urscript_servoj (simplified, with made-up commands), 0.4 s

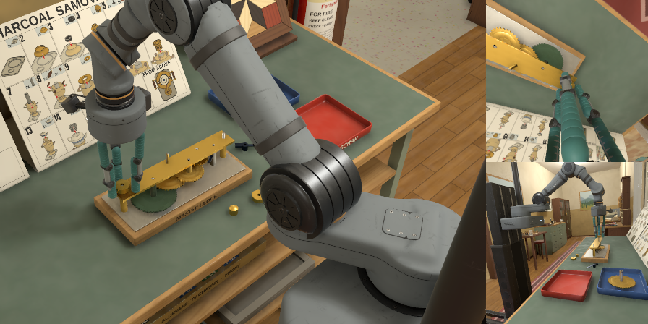R joints -29 27 46 94 -11 46 101, 605 96 100, 0 1 -100, -93 36 0, 35. Torso joints 782. Base. Camera -181 618 1017, 50 -54 -67, -70 -71 5
servoj([-0.5066, 0.4641, 0.8072, 1.6395, -0.1984, 0.8069, 1.7638])
rq_move(186)
set_torso([0.782])
set_base([0.000, 0.000, 0.0000])

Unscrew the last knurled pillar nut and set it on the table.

servoj([-0.6255, 0.6164, 0.8317, 1.5788, -0.2184, 0.8506, 2.6439])
rq_move(212)
